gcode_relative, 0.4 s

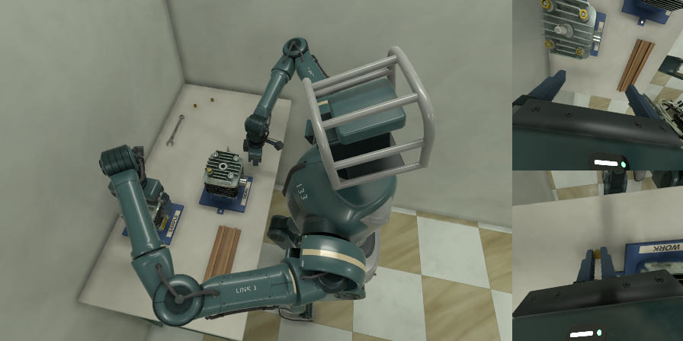R 289 -231 41, 0 -2 -100, -12 99 -1, 12. L 510 132 277, 1 0 -100, -100 1 -1, 110. Base. Camera 164 432 1016, 10 -53 -84, -98 -20 1

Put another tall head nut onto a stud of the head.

T1 G91 G1 X11.9 Y23.3 Z95.2 A0.7 B-0.3 C18.2 S7.8
